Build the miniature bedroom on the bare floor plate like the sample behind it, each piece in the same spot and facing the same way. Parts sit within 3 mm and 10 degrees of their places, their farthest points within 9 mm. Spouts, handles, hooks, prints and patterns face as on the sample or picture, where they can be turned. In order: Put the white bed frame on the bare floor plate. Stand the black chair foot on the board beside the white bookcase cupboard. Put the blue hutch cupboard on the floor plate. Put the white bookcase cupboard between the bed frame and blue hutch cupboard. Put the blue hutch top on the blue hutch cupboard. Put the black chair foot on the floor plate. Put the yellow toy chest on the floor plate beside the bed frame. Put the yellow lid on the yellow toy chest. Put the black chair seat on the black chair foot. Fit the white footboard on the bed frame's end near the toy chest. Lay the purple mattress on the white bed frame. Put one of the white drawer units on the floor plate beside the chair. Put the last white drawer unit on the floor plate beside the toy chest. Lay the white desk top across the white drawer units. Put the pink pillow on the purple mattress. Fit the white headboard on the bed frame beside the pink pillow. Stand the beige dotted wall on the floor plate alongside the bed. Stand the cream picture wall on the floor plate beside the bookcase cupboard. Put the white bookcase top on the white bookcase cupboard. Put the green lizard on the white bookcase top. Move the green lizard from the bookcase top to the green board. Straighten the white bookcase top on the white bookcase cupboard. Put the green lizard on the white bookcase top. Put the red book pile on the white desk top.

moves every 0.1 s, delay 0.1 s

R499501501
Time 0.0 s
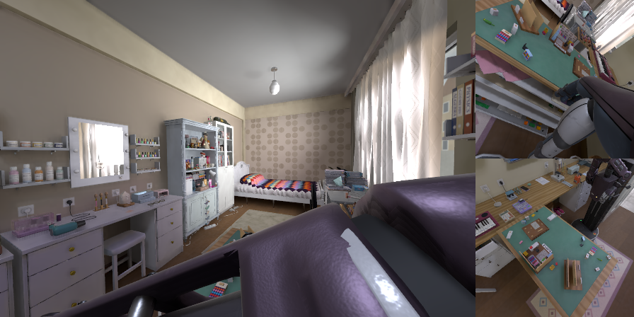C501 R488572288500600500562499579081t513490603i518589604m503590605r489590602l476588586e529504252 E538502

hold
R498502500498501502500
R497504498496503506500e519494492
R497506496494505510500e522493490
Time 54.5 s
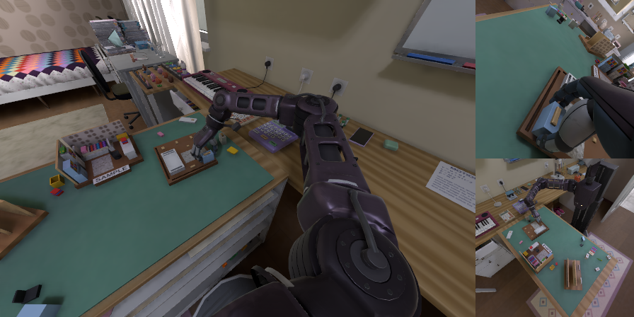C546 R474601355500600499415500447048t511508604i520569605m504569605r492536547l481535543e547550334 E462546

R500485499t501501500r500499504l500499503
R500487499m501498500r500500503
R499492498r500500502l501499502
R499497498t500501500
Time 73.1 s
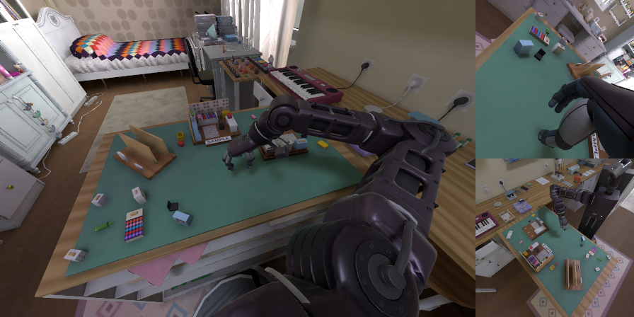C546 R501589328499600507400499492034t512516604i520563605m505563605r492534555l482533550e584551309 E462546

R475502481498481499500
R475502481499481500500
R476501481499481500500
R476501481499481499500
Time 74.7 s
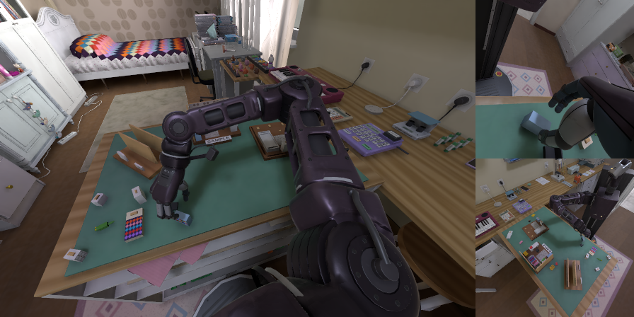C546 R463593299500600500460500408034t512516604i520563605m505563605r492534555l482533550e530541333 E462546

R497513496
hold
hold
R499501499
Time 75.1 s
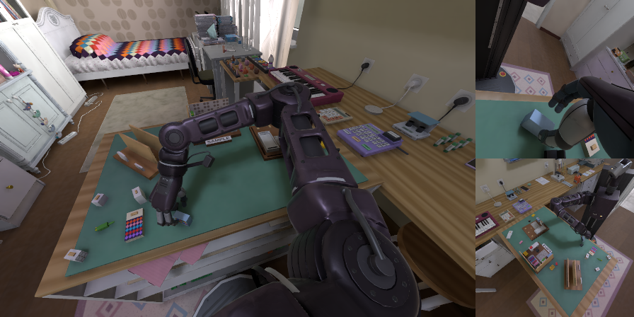C546 R462597298500600500463500407034t512516604i520563605m505563605r492534555l482533550e528543334 E462546

R499502499
R499509499500498500500
R499516499
R499519499501498500500
R499517498
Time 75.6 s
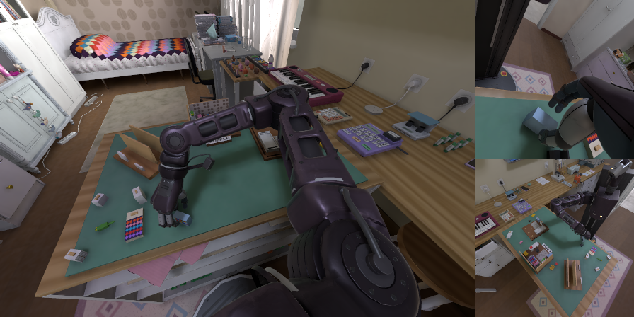C546 R462600298500600500464500407034t512516604i520563605m505563605r492534555l482533550e527545334 E462546

R499509498
R500504499
hold
hold
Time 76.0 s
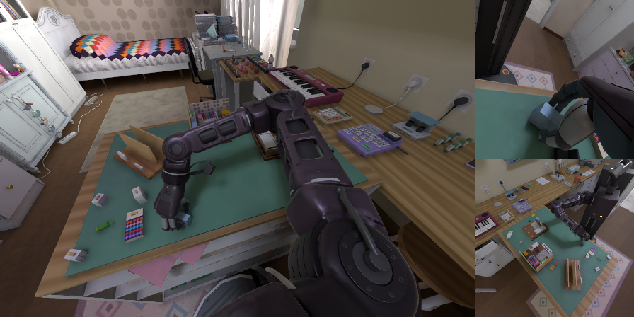C546 R462604298500600501465500406034t512516604i520563605m505563605r492534555l482533550e527548334 E462546

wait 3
R500500498
hold
R500501499
hold
R499501499
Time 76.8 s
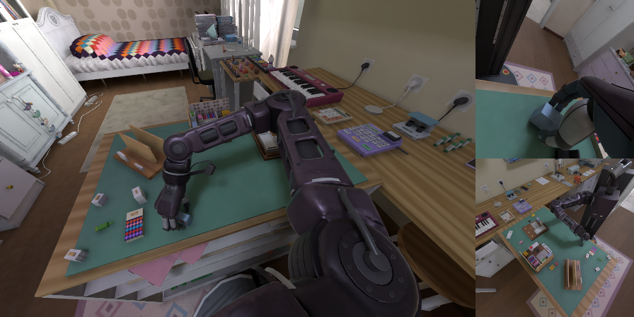C546 R463604298500600501465500406034t512516604i520563605m505563605r492534555l482533550e527548334 E462546

Rt500505500i500496500m500495500
hold
Rt500505500m500495500
Rt500504500i500496500m500495500
Rt500503500m500495500
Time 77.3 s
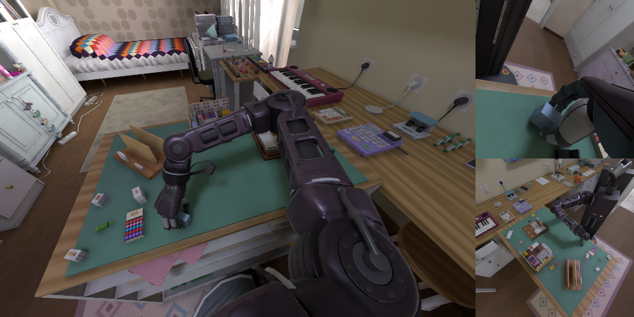C546 R463604298500600501465500406026t512520604i520559605m505558605r492534555l482533550e527548334 E462546

Rt500503500i500496500m500495500
Rt500503500i500496500m500495500
Rt500503500m500495500
Rt500499500i500496500m500499500
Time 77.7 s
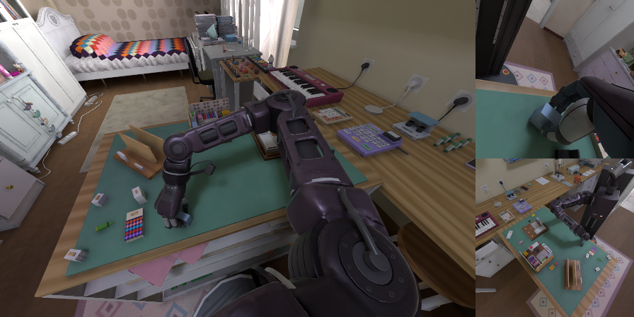C546 R463604298500600501465500406018t513524604i520555605m505553605r492534555l482533550e527548334 E462546

Ri500496500
Ri500496500m500501499
Rt500501500i500499500m500499500
Rt501507499m500496499
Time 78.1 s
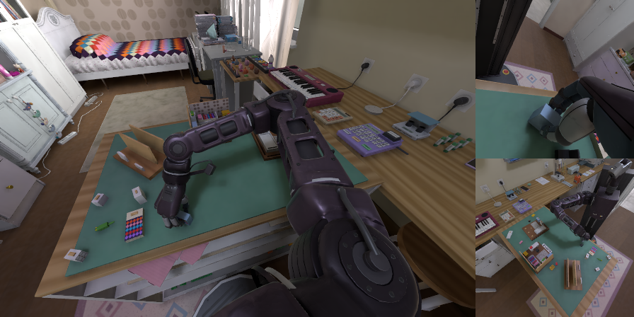C546 R463604298500600501465500406017t512522604i520551605m505552605r492534555l482533550e527548334 E462546

Rt501513497i499497499m500494498r500500498l501500498
Rt501515496i499495498m500493497
Rt501513496i499494498r500500497
R499497499t501513496i499493498m499492497l500500498
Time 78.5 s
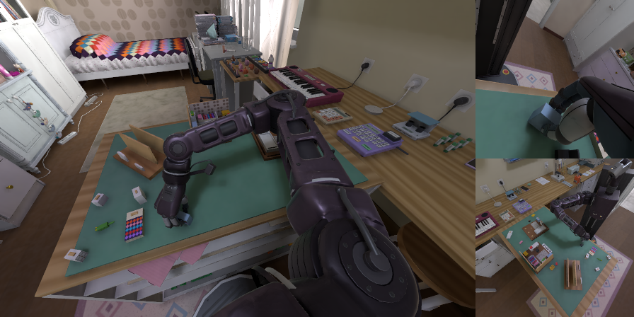C546 R463604298500600501465500406014t512525604i520551605m506551605r492534554l482533548e527548334 E462546

R499490499i499494498r500500498
R499488499r500500498l500500498
hold
Rm500493497r500500498l500501498
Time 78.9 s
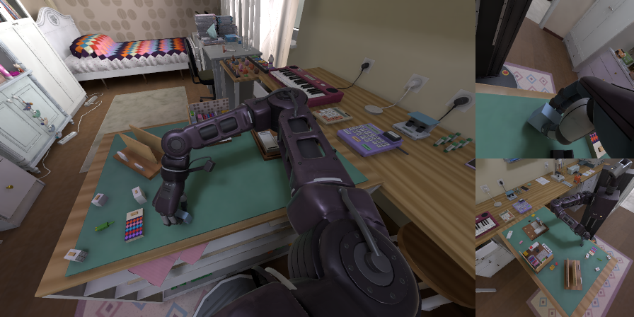C546 R463601298500600501466500406013t512525604i520551605m505551605r492533551l482533546e527546334 E462546

hold
Rr500501498l500501498
R503500501500503500500
R510498505500508500500e535499498
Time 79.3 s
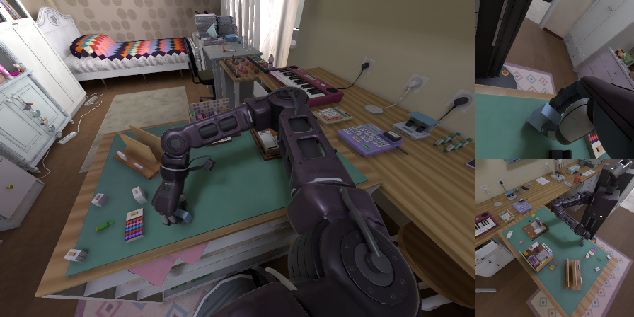C546 R463601298500600501465500406013t512525604i520551605m506551605r492534549l482534544e527546334 E462546

R516497511500512500500e545498496
R521497514499515500500r500501499e552500493
R524496516499517500500
R525496517500518500500
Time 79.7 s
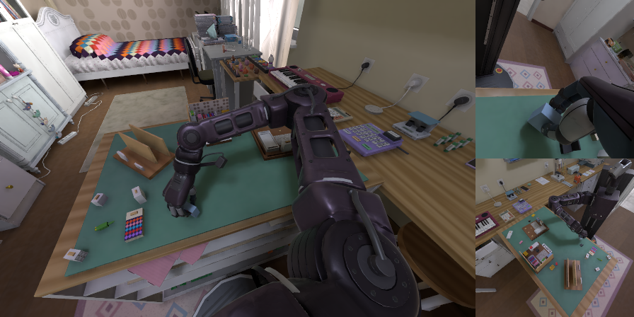C546 R469599302500600500451500413013t512525604i520551605m506551605r492534548l482535543e539544333 E462546

R525495518500519500500
R526495518500519500500
R525496517500519500500r500501499
R525496518500519500500
